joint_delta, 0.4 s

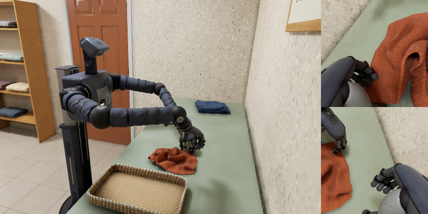R joints 91 37 -91 65 107 -56 -29, 682 -185 168, 0 -1 -100, 62 79 0, 46, tips 15 16 124, 21 78 125, 4 78 126, -12 78 121, -28 80 109. L joints 79 26 -101 82 55 -40 43, 631 42 17, 4 -3 -100, -86 51 -5, 47, tips 15 -16 124, 21 -78 125, 4 -78 125, -12 -78 122, -28 -80 109. Torso joints 661. Base. Camera 784 -1120 691, -25 91 -33, 96 27 2

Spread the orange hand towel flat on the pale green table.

R500499500499500500499499t500500500i500500500m500500500r500500500 L497496500494500502498491t500495500i500506501m500505501r500505500l500505500 B500500500
